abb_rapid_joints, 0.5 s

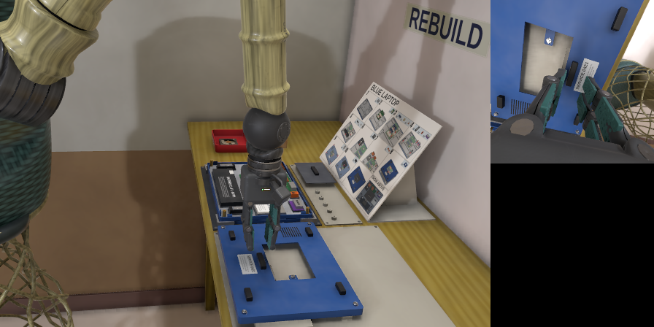R joints 152 24 -31 137 -42 -8 -51, 402 -490 75, -1 -2 -100, -81 58 0, 30. Torso joints 690. Camera -240 -1053 607, 66 63 -40, 71 -71 5
MoveAbsJ [151.7,24.3,-31.2,137.4,-42.1,-7.8,-51.2], vmax, fine, tool0;
g_MoveTo 30.1;
Set_torso [689.6];

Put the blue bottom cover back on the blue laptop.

MoveAbsJ [152.2,24.8,-32.9,137.9,-42.8,-7.4,-51.9], vmax, fine, tool0;
